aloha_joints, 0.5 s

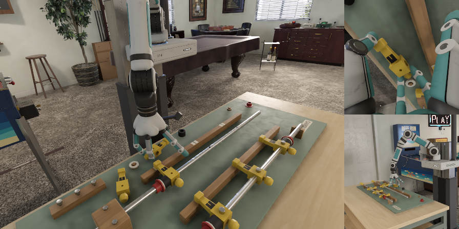R joints 41 47 109 0 24 39, 427 -321 42, 0 0 -100, 16 -99 0, 75, tips 0 -87 144, 113 -37 129, 16 19 150, -17 19 150, -112 -36 130. Torso joints 771. Base. Camera 865 -600 452, -67 58 -47, 67 74 -6
[0.721, 0.828, 1.896, 0.005, 0.415, 0.681, 0.47, 0.000, -0.087, 0.144, 0.113, -0.037, 0.129, 0.016, 0.019, 0.150, -0.017, 0.019, 0.150, -0.112, -0.036, 0.130, 0.771, 0.000, 0.000, 0.000]

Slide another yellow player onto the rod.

[0.647, 0.727, 1.974, 0.003, 0.443, 0.659, 0.38, 0.000, -0.077, 0.149, 0.113, -0.037, 0.129, 0.008, 0.016, 0.147, -0.009, 0.015, 0.147, -0.112, -0.036, 0.129, 0.771, 0.000, 0.000, 0.000]
